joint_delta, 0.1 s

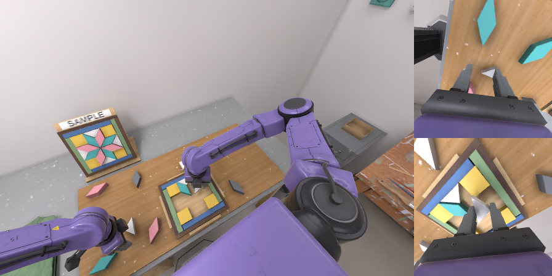R joints 86 53 68 127 -83 -86 -43, 359 -158 78, 0 0 -100, -55 -83 0, 33. L joints 118 37 34 132 -85 -54 20, 336 164 76, 1 -1 -100, 99 14 1, 48. Torso joints 809. Base. Camera 115 -42 720, 53 -34 -77, -54 -84 0

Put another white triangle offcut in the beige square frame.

R492406514472508495452490 L556612404538461494545500 B500500500
